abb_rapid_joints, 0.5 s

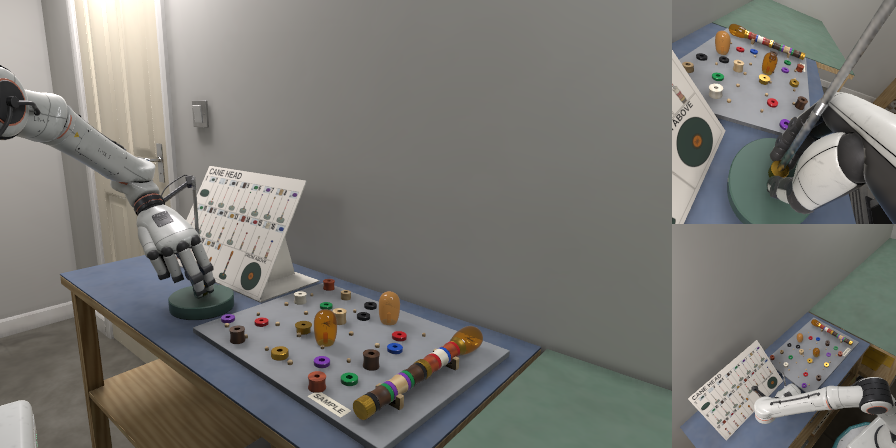R joints -50 25 92 -71 109 119, 517 284 52, 26 -7 -96, -1 -100 7, 19, tips 21 45 177, 34 85 178, 8 85 178, -15 61 79, -31 59 73. Torso joints 328. Base. Camera 220 -689 429, 54 80 -24, 83 -56 0
MoveAbsJ [-49.6,25.2,92.0,-70.7,108.9,118.8], vmax, fine, tool0;
g_MoveTo 18.8;
Set_thumb [20.6,44.6,176.8];
Set_index [33.8,84.6,177.7];
Set_middle [8.4,84.8,177.7];
Set_ring [-14.8,60.9,79.4];
Set_little [-31.4,59.5,72.5];
Set_torso [328.1];
Set_base [0.0,0.0,0.0];

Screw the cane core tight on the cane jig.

MoveAbsJ [-42.6,42.5,64.6,-77.9,149.3,117.4], vmax, fine, tool0;
g_MoveTo 4.2;
Set_thumb [20.9,62.4,171.7];
Set_index [32.6,77.8,174.9];
Set_middle [8.2,78.1,174.8];
Set_ring [-15.1,61.4,79.0];
Set_little [-30.7,59.4,72.6];
Set_base [-0.1,0.0,0.0];
